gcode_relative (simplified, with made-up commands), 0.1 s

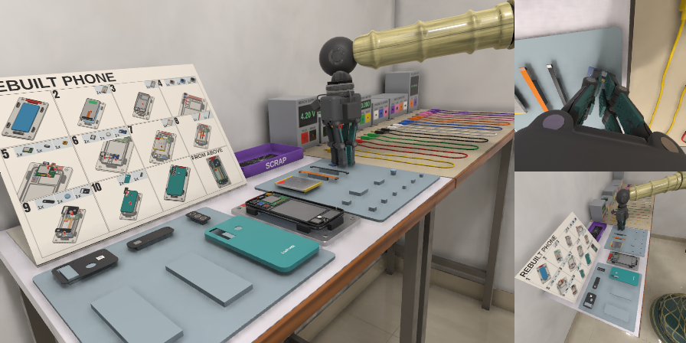R 799 -419 906, -6 3 -100, -41 -91 0, 8. Camera 370 319 1140, 67 -69 -29, -73 -68 -7

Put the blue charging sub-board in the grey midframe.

G91 G1 X-0.5 Y0.7 Z6.7 A0.0 B0.0 C0.0 S7.9
